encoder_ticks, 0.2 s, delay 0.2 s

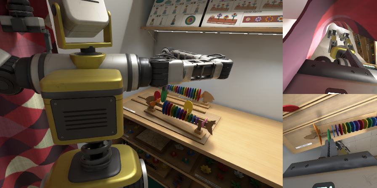R joints 83 84 -78 116 -88 96 88, 355 -382 210, -1 0 -100, -84 -55 1, 3. L joints 17 133 37 130 157 -95 52, 186 212 433, 0 0 -100, 0 -100 0, 110. Torso joints 439. Base. Camera -441 -54 520, 90 -21 -38, -21 -98 3
2995,3001,1164,3363,1046,3136,3054,3,2239,3558,2470,3528,3836,970,2642,110,439,0,0,2048

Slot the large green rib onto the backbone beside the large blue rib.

2984,3006,1158,3370,1035,3116,3055,0,2240,3558,2470,3528,3836,970,2642,110,439,0,0,2048
